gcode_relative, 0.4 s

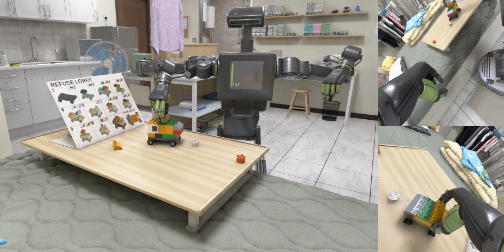R 419 -358 230, 2 0 -100, 100 -7 2, 65, tips 15 6 124, 23 86 125, 6 86 125, -10 43 56, -22 42 51. L 235 358 287, -1 1 -100, -65 76 1, 8, tips 15 -31 125, 15 -63 125, 6 -44 75, -10 -40 66, -22 -39 59. Base. Camera 1512 -102 529, -95 -13 -29, -13 99 0

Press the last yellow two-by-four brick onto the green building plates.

T1 G91 G1 X-0.6 Y0.1 Z17.5 A0.0 B0.2 C0.0 S56.4
T1 M100 (thumb) -0.1 10.0 0.0
T1 M100 (index) 0.1 -8.2 0.0
T1 M100 (middle) 0.0 -8.2 0.0
T1 M100 (ring) 0.7 -2.0 9.4
T1 M100 (little) 0.0 -2.0 7.4
T2 G91 G1 X0.0 Y0.0 Z0.0 A0.0 B0.0 C0.0 S7.8
